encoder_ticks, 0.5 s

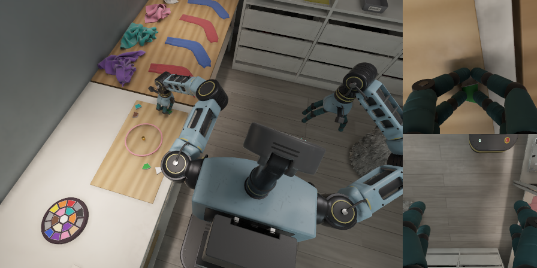R joints 105 52 -72 107 -71 115 150, 411 -214 1091, 0 0 -100, 0 100 0, 112, tips 19 -66 131, 19 66 131, -19 66 131, -19 -66 131. L joints 102 -13 121 88 -106 -57 101, 475 466 810, 3 11 -99, 98 -20 0, 0, tips 19 9 129, 19 -7 128, -19 -12 130, -19 12 130. Torso joints 629. Base. Camera -174 102 1791, 49 12 -86, 28 -96 2
3241,2639,1228,3261,1238,3357,3758,112,19,-66,131,19,66,131,-19,66,131,-19,-66,131,3213,1902,3425,3047,845,1404,3199,0,19,9,129,19,-7,128,-19,-12,130,-19,12,130,629,0,0,2048

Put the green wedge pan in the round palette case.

3241,2640,1228,3263,1238,3357,3759,112,19,-66,131,19,66,131,-19,66,131,-19,-66,131,3251,1893,3415,3079,821,1387,3204,0,19,3,127,19,0,125,-19,1,125,-19,-1,125,630,0,0,2048
